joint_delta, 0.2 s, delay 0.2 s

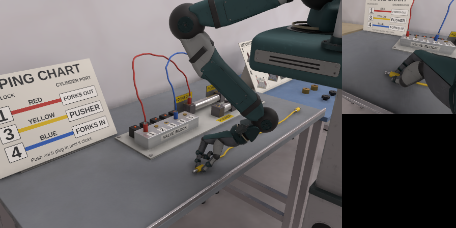R joints -34 100 127 -98 51, 263 179 864, 6 61 -79, 100 -8 1, 3, tips 17 33 124, 16 58 126, 6 44 71. Torso joints 900. Base. Camera -224 851 1403, 62 -67 -41, -74 -68 1

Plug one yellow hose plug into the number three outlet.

R501493502508497497t501524491i505475490m500500495 B500500500
